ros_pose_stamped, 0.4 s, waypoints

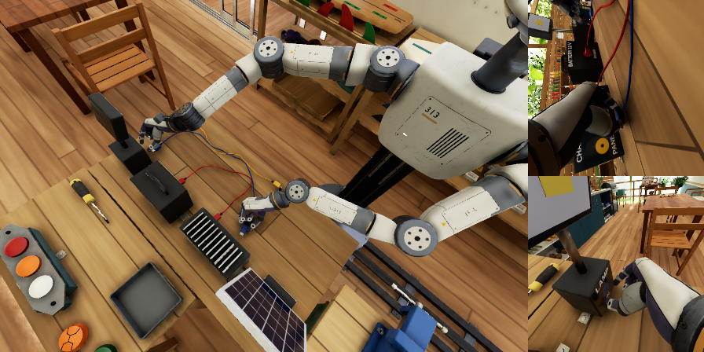R 647 -709 56, 67 -3 -74, 1 -100 5, 15, tips 15 26 124, 16 69 126, 6 43 74, -10 40 66, -21 39 60. L 596 -247 15, 69 20 -70, -28 96 0, 5, tips 15 -32 124, 17 -59 125, 6 -44 68, -10 -40 60, -21 -39 55. Base. Camera 775 -95 791, -41 -27 -87, -68 73 9
right_pose: {position: {x: 0.6471, y: -0.7089, z: 0.0563}, orientation: {x: 0.933, y: 0.011, z: 0.359, w: 0.020}}
right_gripper: {position: 0.0153}
right_thumb: {thumb_x: 0.0150, thumb_y: 0.0256, thumb_z: 0.1241}
right_index: {index_x: 0.0156, index_y: 0.0686, index_z: 0.1257}
right_middle: {middle_x: 0.0064, middle_y: 0.0431, middle_z: 0.0740}
right_ring: {ring_x: -0.0100, ring_y: 0.0404, ring_z: 0.0656}
right_little: {little_x: -0.0212, little_y: 0.0394, little_z: 0.0596}
left_pose: {position: {x: 0.5958, y: -0.2466, z: 0.0149}, orientation: {x: -0.131, y: 0.912, z: 0.057, w: 0.385}}
left_gripper: {position: 0.0046}
left_thumb: {thumb_x: 0.0149, thumb_y: -0.0319, thumb_z: 0.1240}
left_index: {index_x: 0.0171, index_y: -0.0592, index_z: 0.1255}
left_middle: {middle_x: 0.0062, middle_y: -0.0438, middle_z: 0.0682}
left_ring: {ring_x: -0.0096, ring_y: -0.0398, ring_z: 0.0599}
left_little: {little_x: -0.0210, little_y: -0.0392, little_z: 0.0546}
base: {forward: 0.0000, left: 0.0000, turn_left: 0.000}

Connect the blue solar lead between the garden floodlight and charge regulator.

right_pose: {position: {x: 0.6473, y: -0.7089, z: 0.0564}, orientation: {x: 0.933, y: 0.011, z: 0.359, w: 0.020}}
right_gripper: {position: 0.0151}
right_thumb: {thumb_x: 0.0152, thumb_y: 0.0257, thumb_z: 0.1240}
right_middle: {middle_x: 0.0063, middle_y: 0.0432, middle_z: 0.0742}
right_ring: {ring_x: -0.0101, ring_y: 0.0404, ring_z: 0.0653}
right_little: {little_x: -0.0218, little_y: 0.0395, little_z: 0.0591}
left_pose: {position: {x: 0.5947, y: -0.2481, z: 0.0429}, orientation: {x: -0.098, y: 0.916, z: 0.044, w: 0.386}}
left_gripper: {position: 0.0000}
left_thumb: {thumb_x: 0.0179, thumb_y: -0.0498, thumb_z: 0.1181}
left_index: {index_x: 0.0193, index_y: -0.0412, index_z: 0.1183}
left_middle: {middle_x: 0.0063, middle_y: -0.0439, middle_z: 0.0639}
left_ring: {ring_x: -0.0096, ring_y: -0.0408, ring_z: 0.0569}
left_little: {little_x: -0.0211, little_y: -0.0405, little_z: 0.0515}
